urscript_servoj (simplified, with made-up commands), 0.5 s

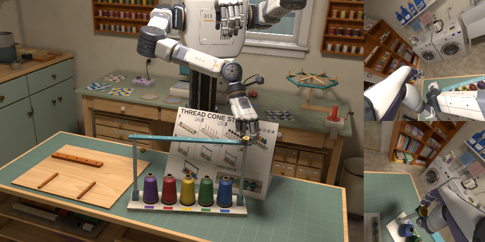R joints 83 18 -101 78 53 -55 64, 665 -17 292, 0 0 -100, 98 20 0, 36, tips 15 21 124, 23 73 125, 7 72 125, -10 40 65, -21 39 59. L joints 111 2 -77 78 72 -98 73, 558 -96 635, 0 0 -100, -100 0 0, 96, tips 15 12 123, 21 -106 124, 4 -106 125, -13 -107 122, -28 -104 102. Torso joints 926. Base. Camera 1734 -420 840, -90 15 -40, 16 99 2
right: servoj([1.4552, 0.3225, -1.7598, 1.3650, 0.9169, -0.9556, 1.1137])
right: rq_move(159)
right: set_thumb([0.015, 0.021, 0.124])
right: set_index([0.023, 0.073, 0.125])
right: set_middle([0.007, 0.072, 0.125])
right: set_ring([-0.010, 0.040, 0.065])
right: set_little([-0.021, 0.039, 0.059])
left: servoj([1.9354, 0.0333, -1.3478, 1.3567, 1.2486, -1.7109, 1.2702])
left: rq_move(0)
left: set_thumb([0.015, 0.012, 0.123])
left: set_index([0.021, -0.106, 0.124])
left: set_middle([0.004, -0.106, 0.125])
left: set_ring([-0.013, -0.107, 0.122])
left: set_little([-0.028, -0.104, 0.102])
set_torso([0.926])
set_base([0.000, 0.000, 0.0000])

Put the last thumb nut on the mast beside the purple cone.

right: servoj([1.5327, 0.4490, -1.7594, 1.5624, 0.9297, -1.0408, 1.1853])
right: set_index([0.023, 0.072, 0.125])
left: servoj([1.9385, 0.0291, -1.3469, 1.3514, 1.2498, -1.7126, 1.2687])
set_torso([0.924])
set_base([0.000, 0.000, 0.0002])
